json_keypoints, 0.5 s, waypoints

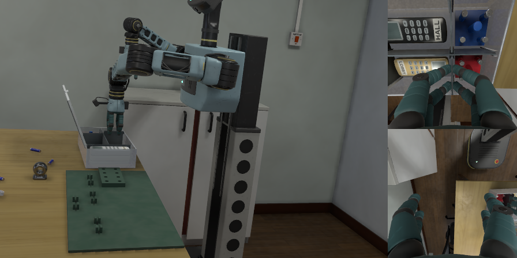R 272 -420 272, 0 0 -100, 0 100 0, 112, tips 19 -66 131, 19 66 131, -19 66 131, -19 -66 131. L 369 -115 78, 0 0 -100, 0 -100 0, 0, tips 18 6 130, 19 -7 130, -19 -7 130, -19 6 130. Base. Camera 623 1634 525, -31 -92 -23, -95 29 10
{"right": {"points": [272.3, -420.1, 391.7, 272.1, -485.9, 271.6, 272.1, -354.2, 271.7], "thumb": [18.6, -65.9, 131.1], "index": [18.6, 65.7, 131.2], "middle": [-18.6, 65.7, 131.2], "ring": [-18.6, -65.7, 131.2]}, "left": {"points": [368.7, -114.2, 197.9, 368.7, -124.6, 77.9, 368.7, -104.6, 77.9], "thumb": [18.4, 5.8, 130.2], "index": [18.6, -7.3, 130.3], "middle": [-18.6, -6.5, 130.3], "ring": [-18.6, 6.5, 130.4]}, "base": [0.0, 0.0, 0.000]}

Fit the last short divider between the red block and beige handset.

{"right": {"points": [272.7, -420.0, 391.6, 272.4, -485.9, 271.6, 272.4, -354.2, 271.5], "thumb": [18.6, -65.8, 131.2]}, "left": {"points": [369.0, -113.9, 185.7, 369.0, -124.3, 65.8, 369.0, -104.3, 65.7], "thumb": [18.4, -8.9, 122.3], "index": [18.6, 16.2, 116.3], "middle": [-18.6, 16.6, 115.7], "ring": [-18.6, -16.3, 116.7]}, "base": [0.0, 0.1, 0.000]}
